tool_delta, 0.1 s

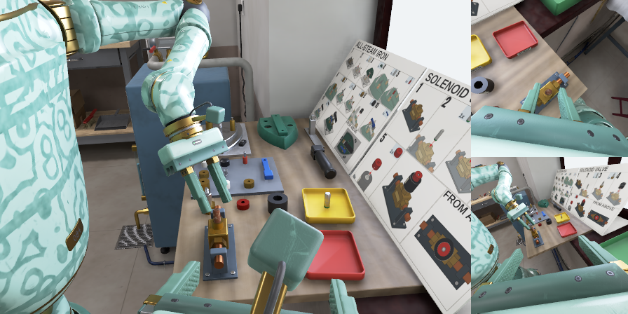R 10 228 218, 16 36 92, 98 4 -19, 110. L -53 354 540, 36 83 -42, -75 0 -66, 35. Camera 465, -2 45 90, 100 5 0

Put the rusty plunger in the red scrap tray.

R500500500 L500500500501501500500
